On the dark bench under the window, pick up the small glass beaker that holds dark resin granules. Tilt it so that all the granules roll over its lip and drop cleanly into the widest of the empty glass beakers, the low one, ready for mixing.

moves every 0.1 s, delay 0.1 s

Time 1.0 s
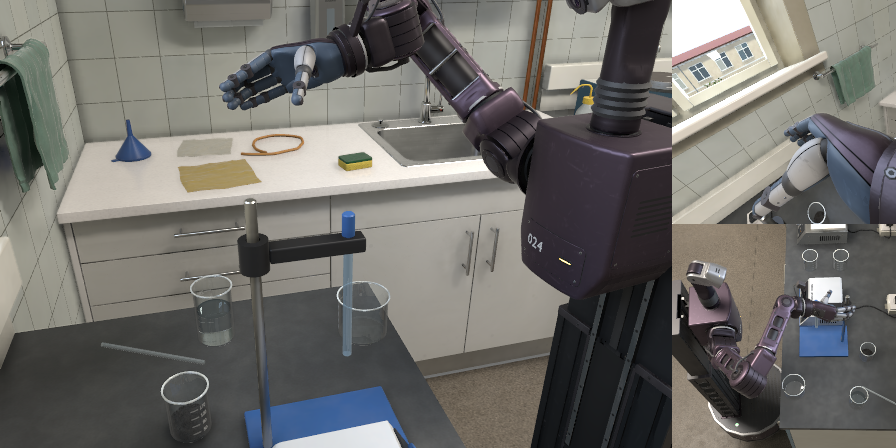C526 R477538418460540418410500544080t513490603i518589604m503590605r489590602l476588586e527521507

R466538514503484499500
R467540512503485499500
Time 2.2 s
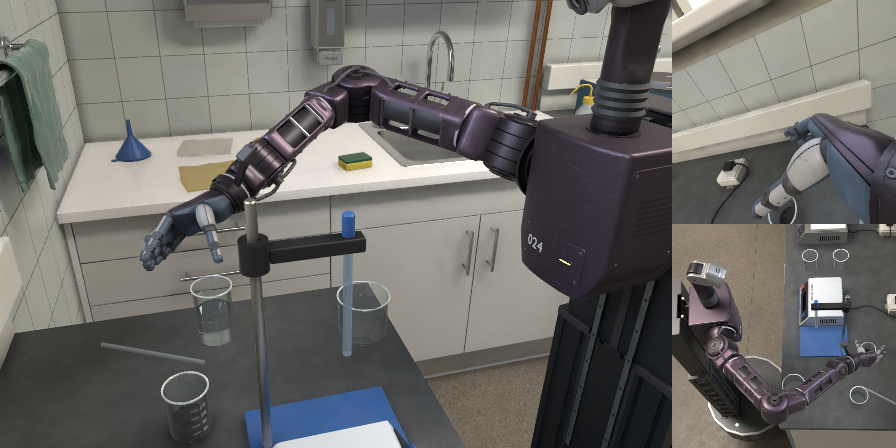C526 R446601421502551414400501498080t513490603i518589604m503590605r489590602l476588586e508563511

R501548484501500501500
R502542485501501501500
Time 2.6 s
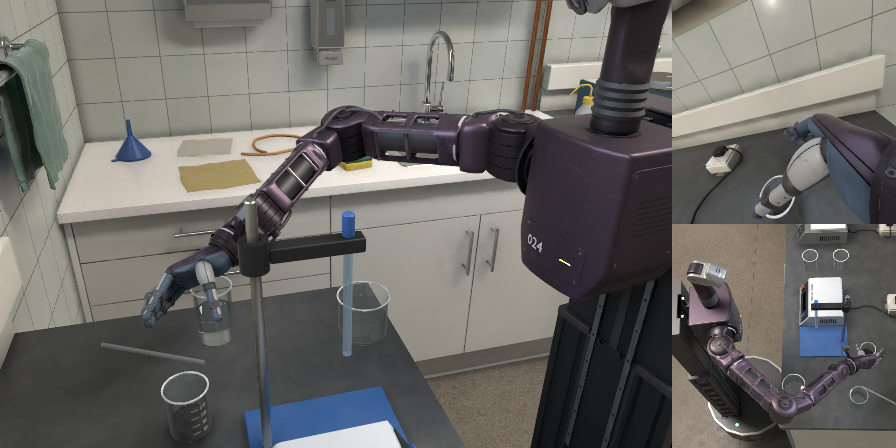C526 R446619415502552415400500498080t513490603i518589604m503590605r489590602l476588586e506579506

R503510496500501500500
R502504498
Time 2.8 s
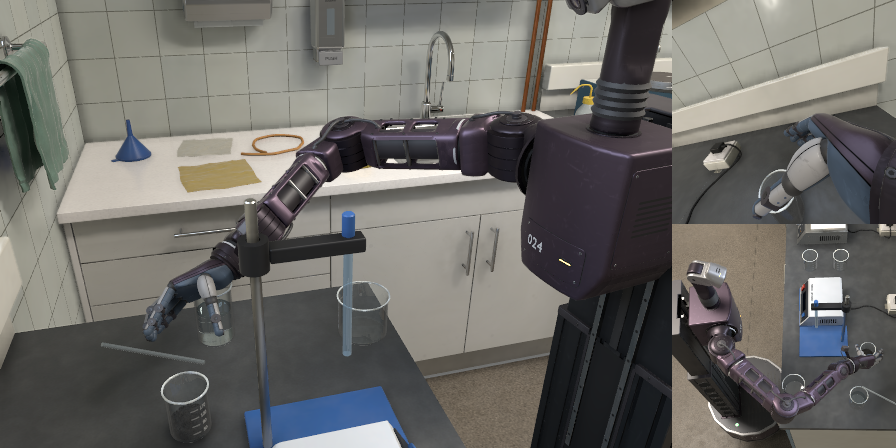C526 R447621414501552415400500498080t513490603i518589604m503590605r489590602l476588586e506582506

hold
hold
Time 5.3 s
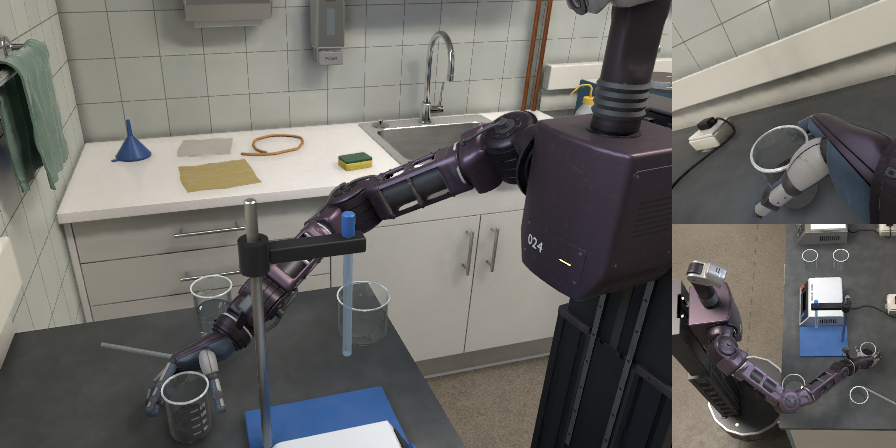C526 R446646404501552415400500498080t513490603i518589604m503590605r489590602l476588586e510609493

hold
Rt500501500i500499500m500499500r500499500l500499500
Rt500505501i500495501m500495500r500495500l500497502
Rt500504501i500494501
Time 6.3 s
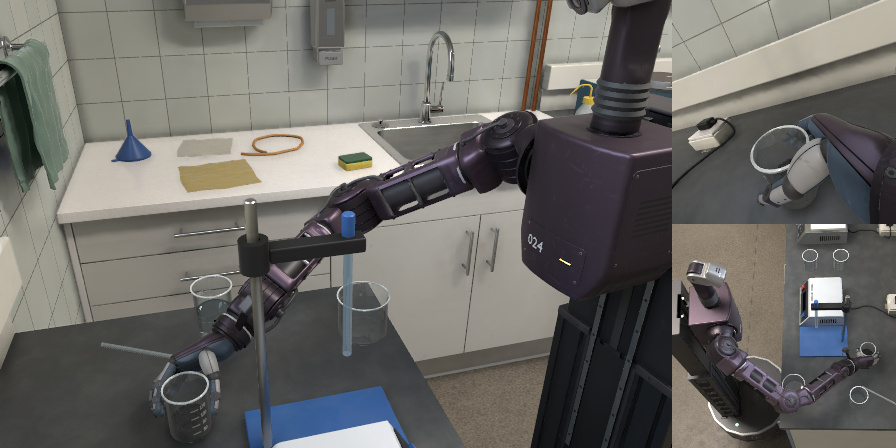C526 R446646404501552415400500499065t513500605i518577605m503579605r490579602l476582589e510609493

Rt500504500i500496500m500495500r500495500
Rt500504500i500495500m500495500r500495500
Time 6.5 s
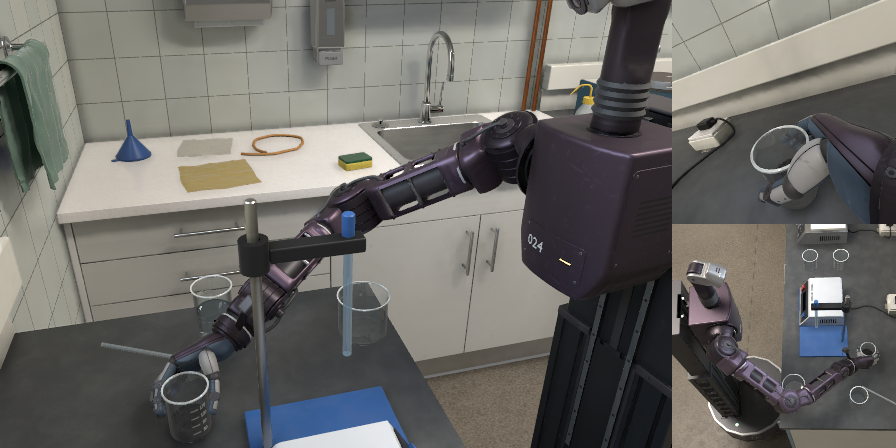C526 R446646404501552415400500499059t513503605i518574605m503576605r490576602l476580590e510609493

Rt500504500m500495500r500495500l500491502
Rt500504500i500495500m500495500r500495500l500490502
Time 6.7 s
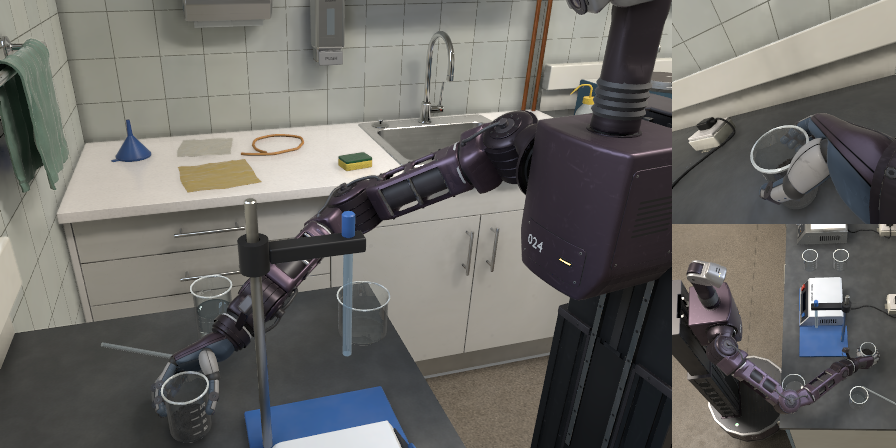C526 R446646404501552415400500499054t513505605i518571605m503573605r490573602l476579590e510609493

Rt500499500i500495500m500495500r500501500l501491501
Ri500495500m500501500r500501500l500494500
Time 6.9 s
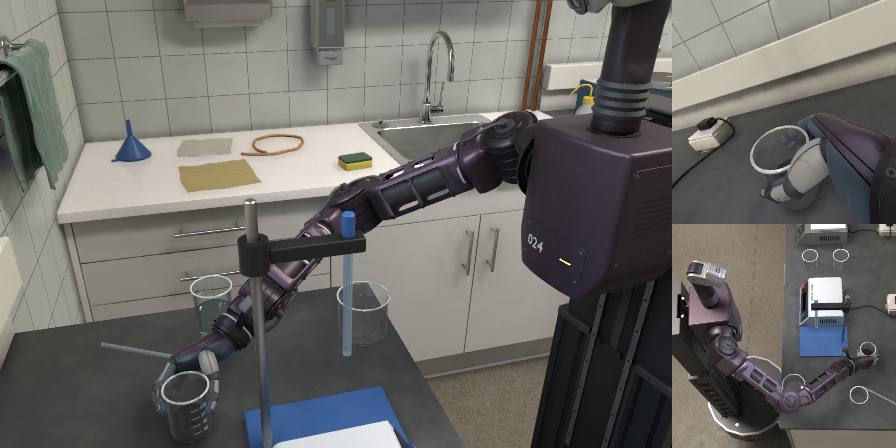C526 R446646404501552415400500499052t513505605i518570605m503572605r490572602l476572592e510609493

Rt500508500i500498500m500499500r500499500
Rt501524498i500492499m500496499
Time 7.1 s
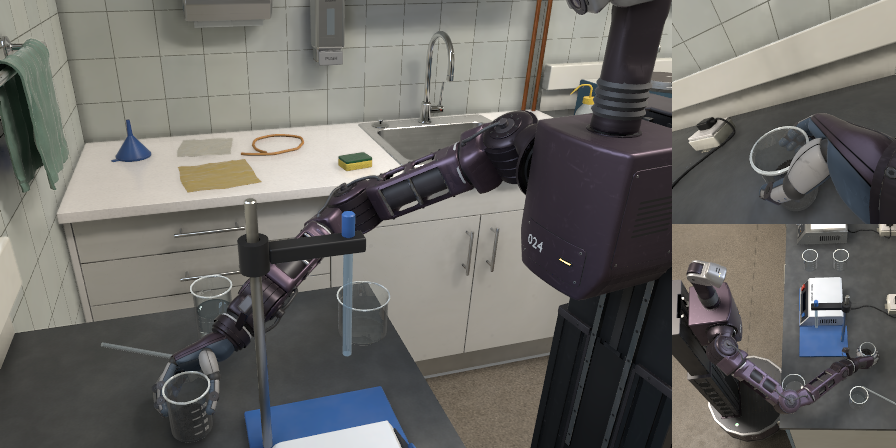C526 R446646404501552415400500499053t513503604i518567606m503570605r490573602l477568592e510609493

Rt502536493i500486497m500491498r500496500
Rt502535492i499483497m500490498r500495500l501497500
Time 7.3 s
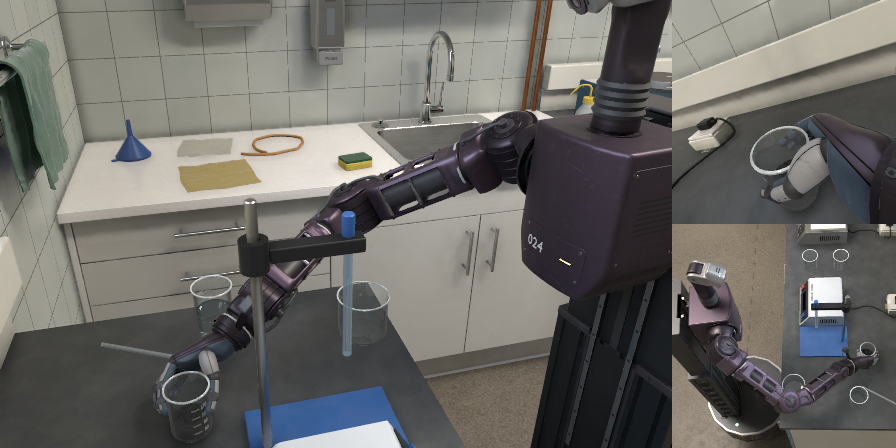C526 R446646404501552415400500499049t513507605i518567605m503571605r490572602l476567591e510609493

R502497500t502535491i499481496m500487498l501496500
R502492500r500494500l501495500
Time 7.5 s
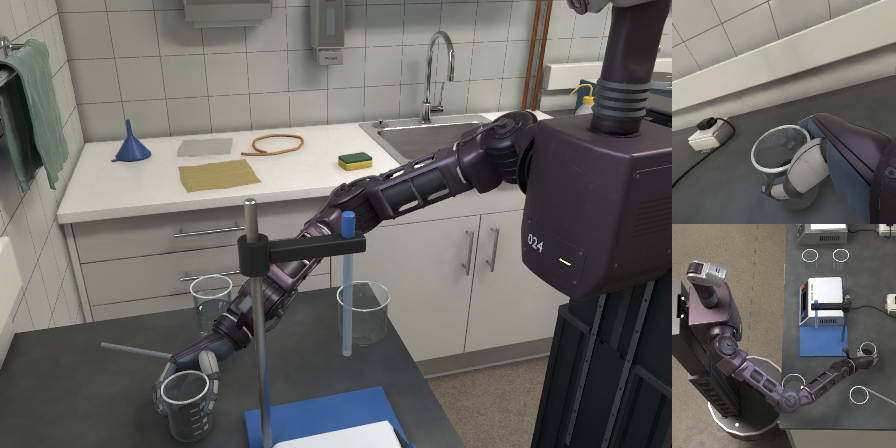C526 R446646404501552415400500499047t514509604i517567605m503571605r489572602l476567591e510609493

R504482500
R509472500500499500500t500534492
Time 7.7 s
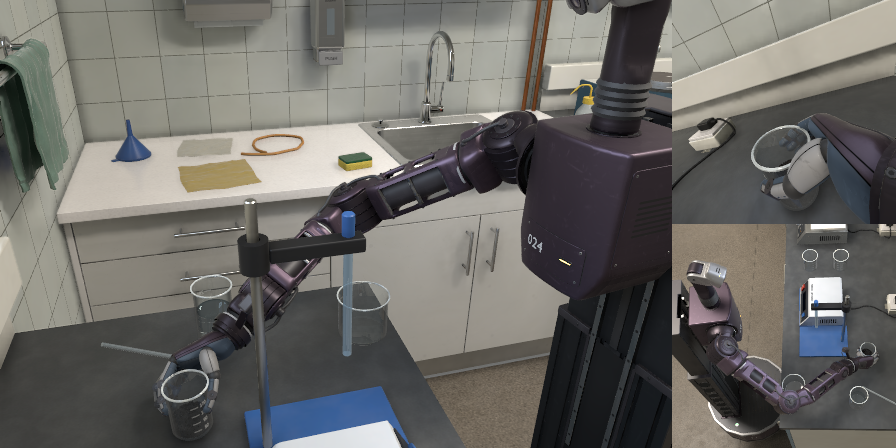C526 R447645404501552415400500499047t515509604i517567605m503570605r489571602l476566591e510607494

R518465504500496500500
R528461508500493500500
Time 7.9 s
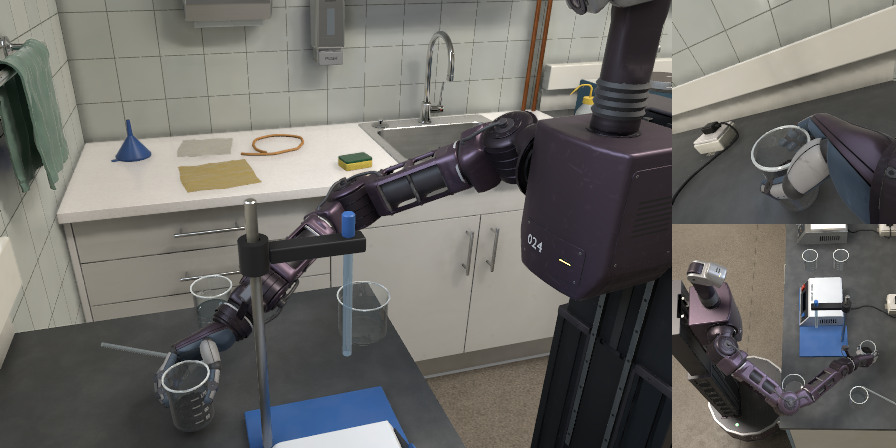C526 R448640404502552415400500498047t515508604i517567605m503570605r489571602l476566591e510606496

R537464513500490499500
R543470518501488497500t499535491l502496500
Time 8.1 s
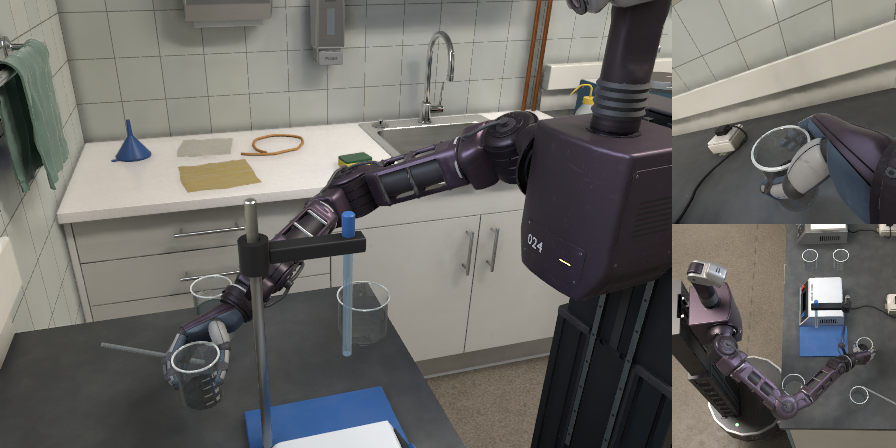C526 R455630407507552415400500492047t515508604i517567605m503570605r489571602l476566591e510599505

R546477522502487495500
R547483525503487493500
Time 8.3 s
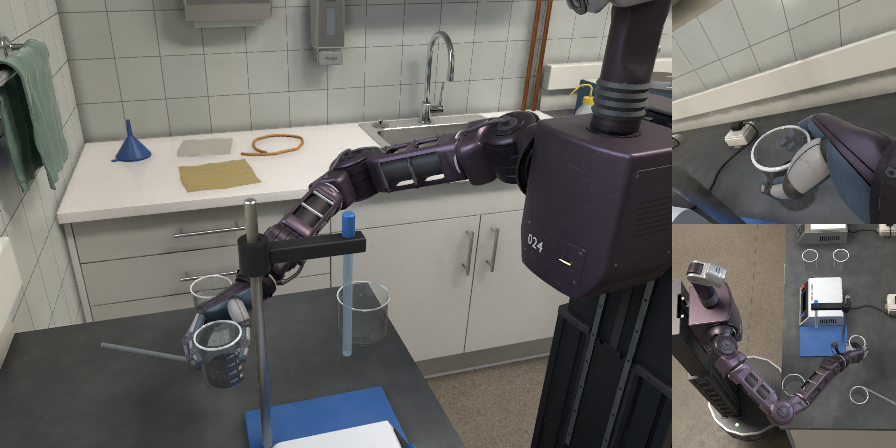C526 R464625411516553417401503484047t515508604i517567605m503570605r489571602l476566591e512592512

R546487528504488492500
R545490531504489491500t498535491i500482497r501495499
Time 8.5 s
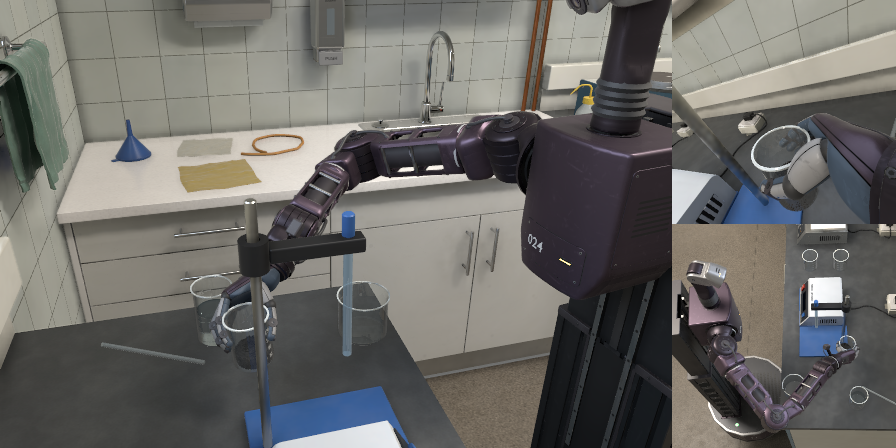C526 R474622417525554420403509475047t514508604i517567605m503570605r489571602l477566591e515585519

R544493533505489490500
R544494534506490490500
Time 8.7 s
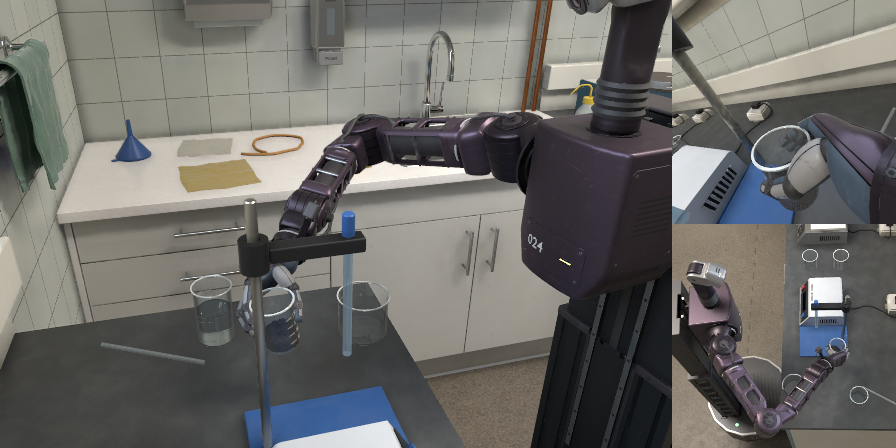C526 R481620422532554422405514470047t514508604i517566605m503570605r489571602l477566591e517583523

R542496535507491490500
R541497537507492489500
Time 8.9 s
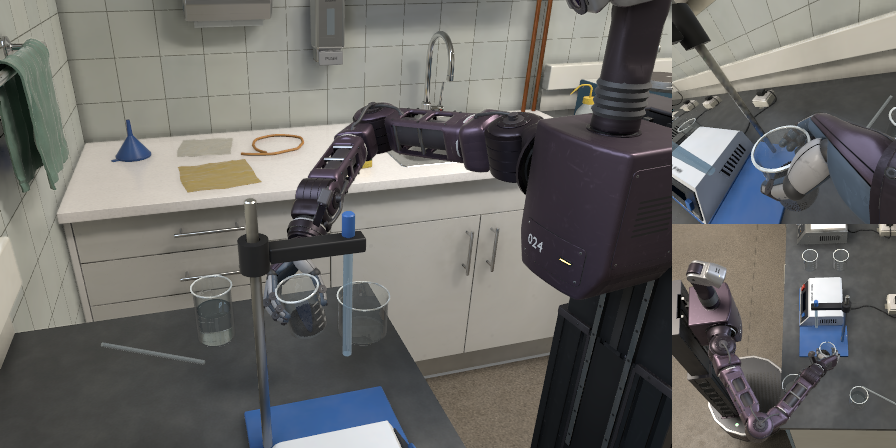C526 R492619431543555429410524464047t513508604i517566605m503570605r489571602l477566591e526578532

R538498538508493489500
R537500540508493490500
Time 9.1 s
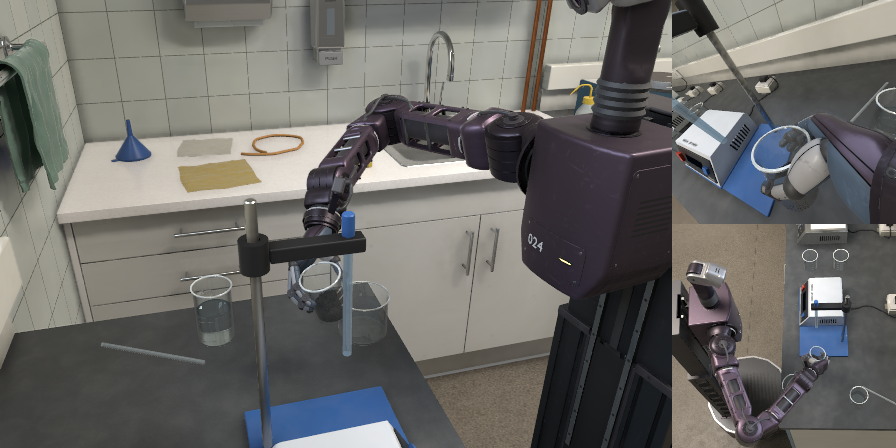C526 R499619437549555432413530461047t513508604i517566605m503570605r489571602l477566591e529577534

R536501542508494489500
R535501542509495489500
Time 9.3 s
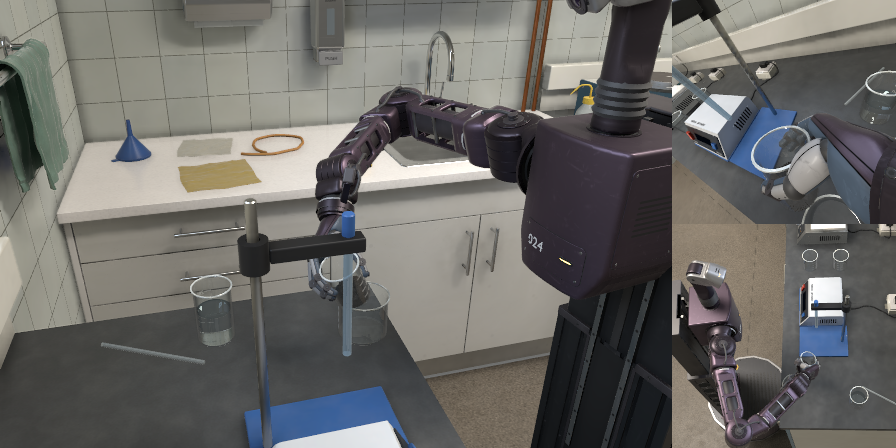C526 R509619448558555439418541459047t513508604i517566605m503570605r489571602l477566591e541573541

R534502543509496490500e538489516
R532503543509496490500e538492513
